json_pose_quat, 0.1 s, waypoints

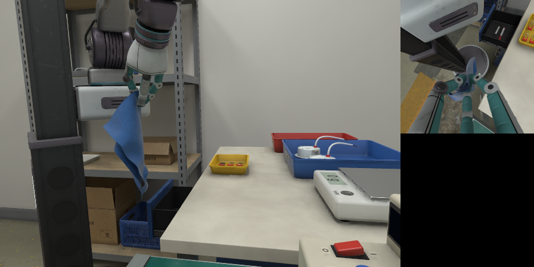R 46 -239 982, 3 62 -79, 64 -61 -45, 1, tips 0 -8 124, 6 4 124, -5 3 124. Camera -153 -757 987, 54 83 -14, 83 -55 -3
{"arm": {"position": [0.046, -0.239, 0.982], "rotation": [0.302, -0.889, -0.319, -0.128], "gripper": 0.001, "thumb": [0.000, -0.008, 0.124], "index": [0.006, 0.004, 0.124], "middle": [-0.005, 0.003, 0.124]}}

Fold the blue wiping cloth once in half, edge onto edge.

{"arm": {"position": [0.047, -0.238, 0.982], "rotation": [0.303, -0.889, -0.320, -0.127], "gripper": 0.050, "thumb": [0.000, 0.024, 0.098], "index": [-0.029, -0.017, 0.083], "middle": [0.032, -0.019, 0.081]}}
